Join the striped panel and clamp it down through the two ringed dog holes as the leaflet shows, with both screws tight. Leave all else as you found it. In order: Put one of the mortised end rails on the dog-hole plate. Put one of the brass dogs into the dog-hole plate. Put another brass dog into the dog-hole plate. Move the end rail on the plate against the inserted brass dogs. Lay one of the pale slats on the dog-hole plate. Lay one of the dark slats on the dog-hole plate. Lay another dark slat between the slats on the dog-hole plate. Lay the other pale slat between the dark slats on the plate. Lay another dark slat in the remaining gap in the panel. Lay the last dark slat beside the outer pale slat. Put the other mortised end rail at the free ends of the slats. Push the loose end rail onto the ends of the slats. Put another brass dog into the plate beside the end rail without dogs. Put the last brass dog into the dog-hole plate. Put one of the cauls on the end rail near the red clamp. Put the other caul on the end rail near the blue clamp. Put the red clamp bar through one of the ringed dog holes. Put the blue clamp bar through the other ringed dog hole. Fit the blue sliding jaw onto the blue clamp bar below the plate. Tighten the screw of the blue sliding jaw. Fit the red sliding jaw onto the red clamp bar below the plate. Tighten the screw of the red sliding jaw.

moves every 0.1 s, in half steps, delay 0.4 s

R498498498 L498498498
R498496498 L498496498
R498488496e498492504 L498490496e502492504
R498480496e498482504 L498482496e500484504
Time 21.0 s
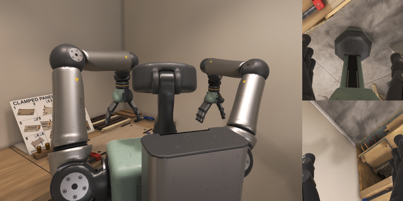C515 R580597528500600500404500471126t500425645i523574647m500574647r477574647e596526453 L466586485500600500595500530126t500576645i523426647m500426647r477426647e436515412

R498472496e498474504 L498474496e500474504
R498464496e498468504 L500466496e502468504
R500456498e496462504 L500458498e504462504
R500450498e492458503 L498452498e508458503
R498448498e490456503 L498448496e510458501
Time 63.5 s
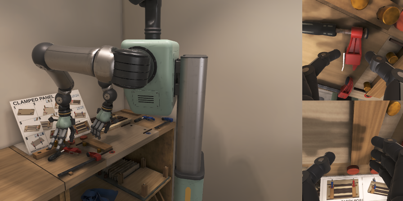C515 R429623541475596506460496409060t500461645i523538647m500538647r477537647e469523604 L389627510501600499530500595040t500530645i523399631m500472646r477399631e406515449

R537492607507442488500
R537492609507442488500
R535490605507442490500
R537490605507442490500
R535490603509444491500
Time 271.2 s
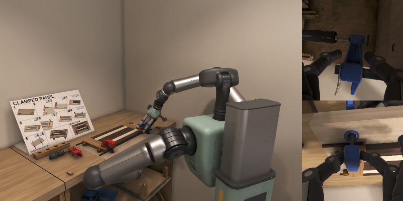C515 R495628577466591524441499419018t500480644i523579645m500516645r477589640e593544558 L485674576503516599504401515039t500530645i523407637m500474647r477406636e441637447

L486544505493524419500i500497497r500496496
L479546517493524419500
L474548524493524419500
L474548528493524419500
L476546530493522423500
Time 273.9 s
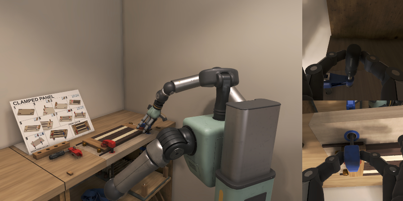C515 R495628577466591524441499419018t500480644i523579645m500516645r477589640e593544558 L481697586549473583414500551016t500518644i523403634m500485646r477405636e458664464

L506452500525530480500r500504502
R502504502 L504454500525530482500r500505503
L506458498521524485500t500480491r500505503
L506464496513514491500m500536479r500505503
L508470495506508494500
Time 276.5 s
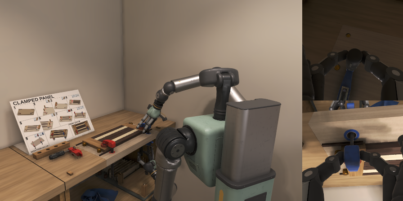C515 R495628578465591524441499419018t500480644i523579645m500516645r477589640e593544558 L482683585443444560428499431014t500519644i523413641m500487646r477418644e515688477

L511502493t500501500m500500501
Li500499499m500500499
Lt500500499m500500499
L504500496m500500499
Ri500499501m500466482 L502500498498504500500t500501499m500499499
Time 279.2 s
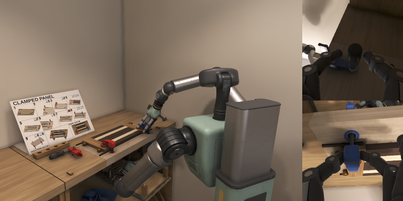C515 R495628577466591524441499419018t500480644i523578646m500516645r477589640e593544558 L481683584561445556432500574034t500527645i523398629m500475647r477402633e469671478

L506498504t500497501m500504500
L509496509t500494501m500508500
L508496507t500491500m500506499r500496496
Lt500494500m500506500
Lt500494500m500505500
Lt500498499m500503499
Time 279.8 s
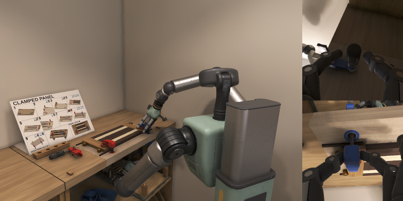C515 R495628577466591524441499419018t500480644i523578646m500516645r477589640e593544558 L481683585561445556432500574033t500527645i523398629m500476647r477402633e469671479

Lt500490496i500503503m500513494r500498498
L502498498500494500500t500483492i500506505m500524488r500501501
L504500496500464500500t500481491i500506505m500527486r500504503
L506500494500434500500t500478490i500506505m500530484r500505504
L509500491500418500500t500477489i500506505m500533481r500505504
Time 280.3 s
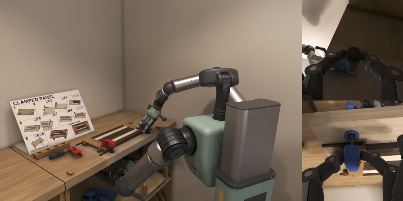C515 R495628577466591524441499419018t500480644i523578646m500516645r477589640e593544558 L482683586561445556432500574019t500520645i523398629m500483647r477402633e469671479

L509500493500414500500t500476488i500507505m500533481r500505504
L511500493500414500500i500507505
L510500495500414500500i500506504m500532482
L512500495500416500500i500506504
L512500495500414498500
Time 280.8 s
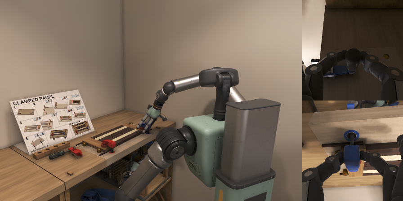C515 R495628578466591524441499419018t500480644i523578646m500516645r477589640e593544558 L482682586527445579405499532014t500518644i523406636m500486645r477408638e474677461

L512500497502414500500
L512500499502418500500
L512502497500448498500
hold
hold
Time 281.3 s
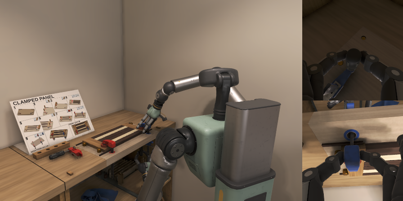C515 R495628578465591524441499419018t500480644i523578646m500516645r477589640e593544558 L482682586463445575411499455014t500518644i523415642m500486645r477412641e504688467

Lt500477489i500499499m500531483
Lt500482492m500524488r500499499
Lt500494498i500499500m500509497r500499500
L511502493t500501500i500500501m500500501
Lm500499500r500499499
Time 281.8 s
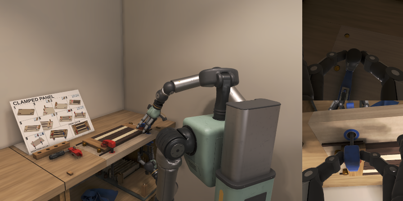C515 R494628578465591524441499419018t500480644i523578646m500516645r477589640e593544558 L482682586442445560428499430014t500518644i523415642m500486645r477412641e516689476

Lt500500499
Lt500500499i500499500
L502500498500506500500t500501499m500499499
L496500498500534500500t500504499i500493495m500495499r500496498e441504448
L494498496502566500500t500504500i500489492m500493500r500490493
L494498496502582502500i500487491m500495501r500489492
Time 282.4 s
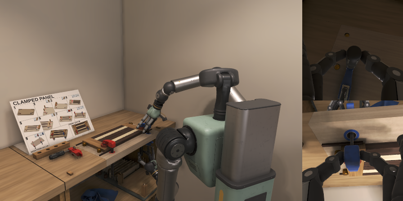C515 R495628578465591524441499419018t500480644i523578646m500516645r477589640e593544558 L483683585442445560428499430020t500521645i523417644m500483646r477413641e517689475

L494500498500588502500t500501501i500489492
L492498499498588500500i500492494r500494494
L492498501498586500500r500496496
L490498503500586502500i500497497r500496496
L490498505500586502500r500496496
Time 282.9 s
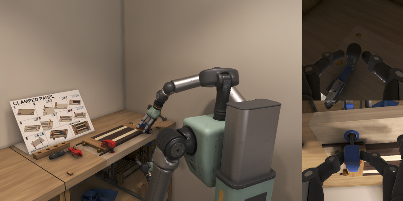C515 R495628577466591524441499419018t500480644i523578646m500516645r477589640e593544558 L483683585477444580404500473030t500525644i523404635m500477646r477403634e489685459

L491498507500586500500r500496496
L493498508500580500500i500497497
L496496504500550502500
Li500496496
Li500497497r500496496
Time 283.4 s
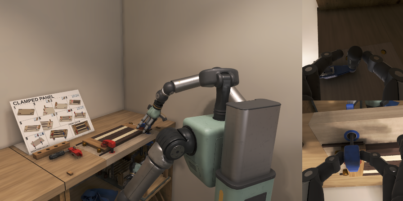C515 R495628577466591524441499419018t500480644i523578646m500516645r477589640e593544558 L482683585536445575410500543031t500525645i523400631m500477647r477402633e472675464

L500498500500500500500
hold
Li500497498
Lt500498500i500497497m500502500r500495496
L502496502t500495500m500505500
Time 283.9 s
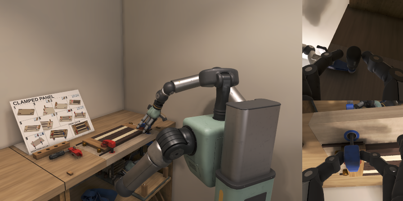C515 R495628577466591524441499419018t500480644i523578646m500516645r477589640e593544558 L481683585562445556433500574031t500525645i523400632m500477647r477402633e469671479

L504496502t500495500
Lt500495500m500505500
Lt500495500m500505500
Lt500499500m500501500
Lt500491497i500503502m500513495r500501500
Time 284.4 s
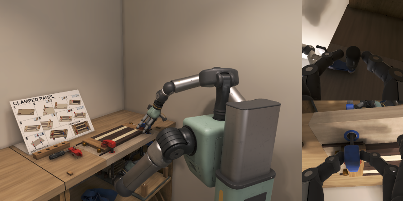C515 R495628577466591524441499419018t500480644i523578646m500516645r477589640e593544558 L481683586561445556433500574025t500523645i523398630m500479647r477400631e469671479

Lt500483493i500505505m500525488r500504503
L502498500500494500500t500479490i500506505m500530484r500506505
L504500496500464500500i500506505r500506504
L507500492500432500500t500479491i500508506m500530485r500504503
L509498491500418500500t500478489i500505504m500533482r500503502
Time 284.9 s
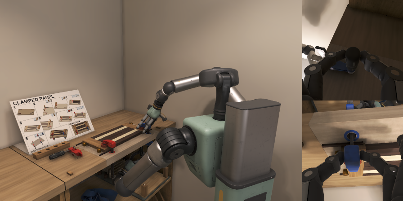C515 R495628578466591524441499419018t500480644i523578646m500516645r477589640e593544558 L482683586561445556433500574017t500519645i523399630m500484646r477400632e469671479

L511498493500414500500t500477489
L511498493500414500500
L511498493500414500500t500477489m500532483r500499499
L512500495502416500500
L512500495502414500500t500478490i500501500m500530484
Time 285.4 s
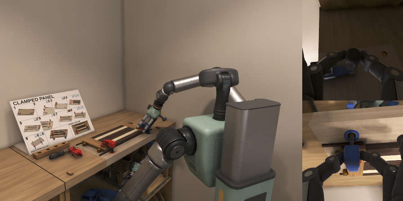C515 R495628578466591524441499419018t500480644i523578646m500516645r477589640e593544558 L482683586527445579405500533014t500517644i523411640m500486645r477412640e472676463

L512500497502414500500
L512500497500418500500i500502501m500529485
L512500497500448500500t500479490i500505503
L510500495i500506503m500528485
Lt500479490i500504502m500527486
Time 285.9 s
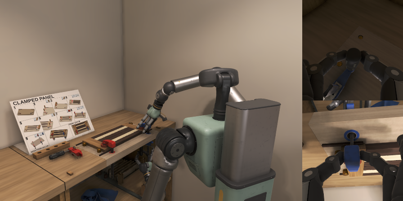C515 R495628578465591524441499419018t500480644i523578646m500516645r477589640e593544558 L482683586458444571414499448015t500518645i523412640m500486645r477416643e505689467

Lt500480491i500503501m500527487
L509500493500498500500t500484493i500502501m500520491r500496498
Lt500495498i500500501m500507497r500499499
L511502493t500501500i500499499m500501500r500501500
Li500499499m500500499r500501501
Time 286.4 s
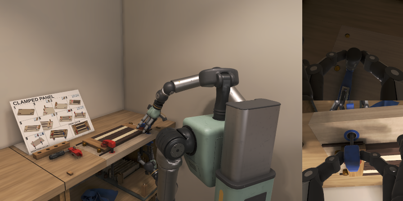C515 R495628578465591524441499419018t500480644i523578646m500516645r477589640e593544558 L482683586443444560428499430015t500518645i523418643m500486646r477416643e518689475

Lm500501499
Lt500500499m500501499
L500498498500506500500t500502500i500496498m500498500r500498499
L496498498502536500500t500505499i500491495m500495500r500492495e442504444
L494498496502568500500i500487492m500493500r500492494
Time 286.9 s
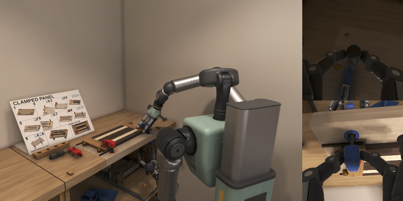C515 R495628577465591524441499419018t500480644i523578646m500516645r477589640e593544558 L484683585442444560429499430021t500521645i523417643m500482646r477415642e518689475

L494498496500584500500i500488491m500496500r500488491
L492498497498586500500t500501500i500491493r500491493
L492498499500586502500i500493494
L492500501500586502500i500495496r500495496
L492500503500586500500r500495496
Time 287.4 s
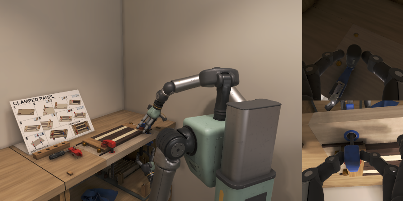C515 R495628577465591524441499419018t500480644i523578646m500516645r477589640e593544558 L483683585465444575409500458030t500525645i523407637m500477646r477410639e506689464

L492498505500586500500
L491498507500586502500r500498498
L491498507498580502500
L494496504498552502500r500498498
Li500500499
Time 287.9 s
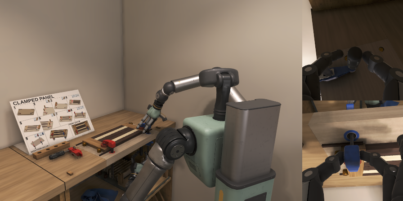C515 R495628577466591524441499419018t500480644i523578646m500516645r477589640e593544558 L482683585536444575410500543031t500525645i523398630m500477646r477399630e473676464

hold
Li500499499
Lt500499500m500501500r500498498
L502498498t500495500m500504500
L502496496t500492500m500508500
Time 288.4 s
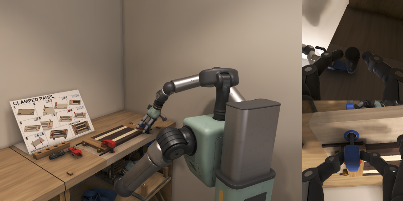C515 R495628577466591524441499419018t500480644i523578646m500516645r477589640e593544558 L481683586561445557433501574031t500525645i523399630m500477646r477399631e468671478

Lt500496500m500504500
Lt500496500m500504500
Lt500499500m500501500
Lt500490497i500503503m500514495r500499499
Lt500485494i500506505m500521491r500503502
L504498498500494500500t500488495i500506505m500516493r500506505
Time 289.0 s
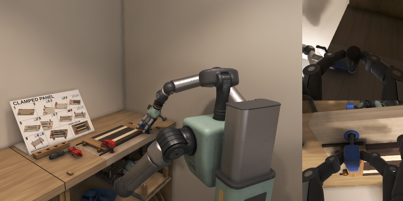C515 R495628577466591524441499419018t500480644i523578646m500516645r477589640e593544558 L481683585561445557432500574020t500521645i523397629m500482646r477400632e468670478

L506500496500464500500t500487495i500506505m500517493r500507505
L508500495502434500500t500486495i500506505m500519492r500505503
L509498493502420500500t500483493i500506505m500522490r500503502
L509498493500414500500t500480491i500507505m500525488r500506504
L509498493500414500500t500477490m500527486r500507504
L510498495500414500500t500475488m500530484r500505503
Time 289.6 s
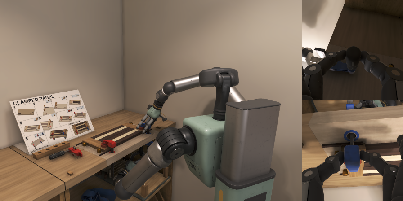C515 R495628577466591524441499419018t500480644i523578646m500516645r477589640e593544558 L482683585550445567420500560016t500519645i523404635m500485645r477408638e470674467

L510498495502412500500t500473487i500502501m500532482
L510500495502414500500i500502501r500503501
L508500497502414500500t500474487i500502501r500502501
L510500497500418500500i500503502r500503501
L510500495500448498500t500476488i500504502r500503501
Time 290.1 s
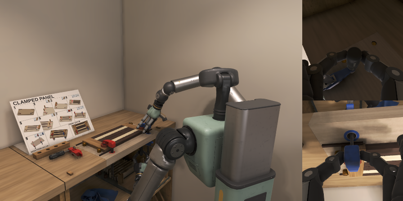C515 R495628577466591524441499419018t500480644i523578646m500516645r477589640e593544558 L483683586495445583400499493015t500519645i523411640m500486645r477415642e485683457

L508500495500480498500
Li500501501m500531483r500503501
Li500502501
Lt500482492m500524489
L507502490t500494498i500501500m500509497r500499500
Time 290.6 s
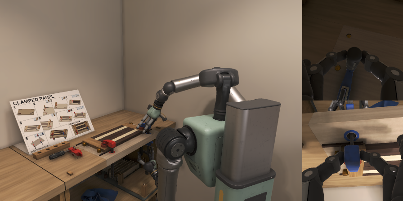C515 R495628578465591524442499419018t500481644i523578646m500516645r477589640e593544558 L483683586444445561427499432015t500519645i523415642m500486645r477419644e518689473

Lt500501500m500501500
Lm500501500
Lt500501500m500501499
Lt500501500
L502500498500506502500t500503500m500500499
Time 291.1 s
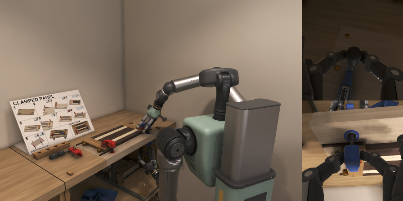C515 R495628577465591524441499419018t500481644i523578646m500516645r477589640e593544558 L483683585442445560428499430019t500519645i523418644m500483646r477421645e520689474

L498498496502536500500t500505500i500493496m500497499r500492496
L494498496502568500500t500505500i500487492m500495500r500486492
L492498493500582500500i500487492r500486492
L494498496498586500500t500501500i500490493r500488492
L494498500500586502500r500491493
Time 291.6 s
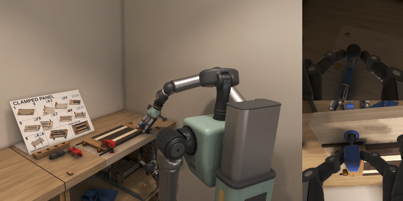C515 R495628577465591524441499419018t500481644i523578646m500516645r477589640e593544558 L484683585446444563425499434022t500522645i523417643m500482646r477420644e519689473

L492500501500586502500i500496497
L492500501500586502500i500495496r500496497
L492498503500586500500r500496496
L490498505500588500500
L492498505498580502500r500497497
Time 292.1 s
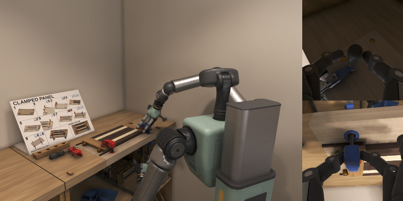C515 R495628577466591524441499419018t500481644i523578646m500516645r477589640e593544558 L483683585510444582401500512031t500526645i523401633m500477646r477402633e480681457

L494496504498550502500i500499499
L498496502500518500500
hold
hold
L504496502t500497500m500501501
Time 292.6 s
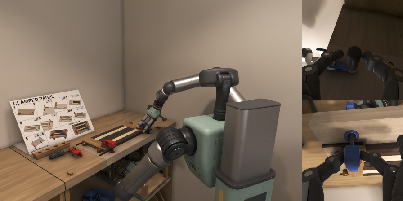C515 R495628577466591524441499419018t500481644i523578646m500516645r477589640e593544558 L481683585560445558431501573031t500526645i523398630m500477646r477398629e468671477

L504496504t500494500m500504501
hold
Lt500494500m500506500
Lt500494500m500506500
Lt500496499i500501501m500506498r500501501
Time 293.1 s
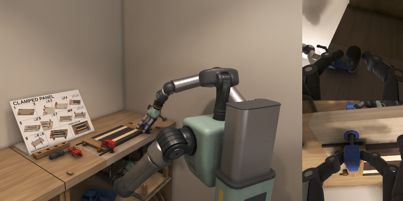C515 R495628577466591524441499419018t500481644i523578646m500516645r477589640e593544558 L482683585561444556432501574028t500523645i523397629m500478647r477398629e469671478

Lt500489495i500504503m500516493r500504504
L504498498500494500500t500483492i500506505m500525487r500506505
L506498496500464502500t500483492i500506505r500506505
L508498495500434502500t500481492i500506505m500526487r500506505
L509498493500418500500t500478490i500506505m500529485r500506505
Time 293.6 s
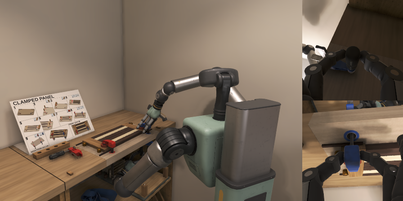C515 R495628577466591524441499419018t500481644i523578646m500516645r477589640e593544558 L482683586561444556432501574018t500519645i523399630m500484647r477398630e469671478

L507498490502414500500t500475488i500507505m500530484r500507505e555538434
L507498490502414500500t500474487i500507504
L507498490500412500500t500476488i500504503m500526486
L507498490500412500500i500505503m500525487r500504502
L509498491502412500500t500477489i500505503m500524488r500505503
